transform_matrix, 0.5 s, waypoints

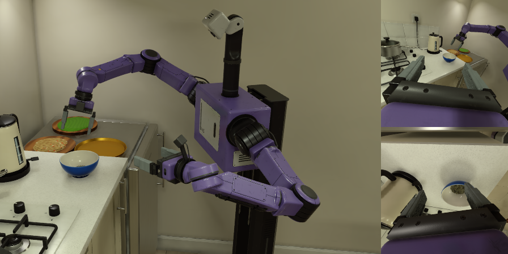R 603 -253 206, 28 19 -94, -94 26 -23, 94. L 449 345 341, 45 -89 -7, -89 -45 -5, 94. Base. Camera 760 1508 928, -32 -87 -38, -94 33 3
right matrix: -0.196 -0.939 0.284 0.603 -0.948 0.256 0.191 -0.253 -0.252 -0.231 -0.940 0.206; gripper: 0.094
left matrix: -0.016 -0.891 0.454 0.449 -0.087 -0.451 -0.888 0.345 0.996 -0.053 -0.070 0.341; gripper: 0.094
base: 0.000 0.000 0.000

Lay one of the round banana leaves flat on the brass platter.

right matrix: 0.208 -0.772 0.601 0.634 -0.944 -0.320 -0.084 -0.497 0.257 -0.549 -0.795 0.156
left matrix: -0.016 -0.891 0.454 0.449 -0.086 -0.451 -0.888 0.345 0.996 -0.053 -0.070 0.341
base: 0.000 0.000 -0.001
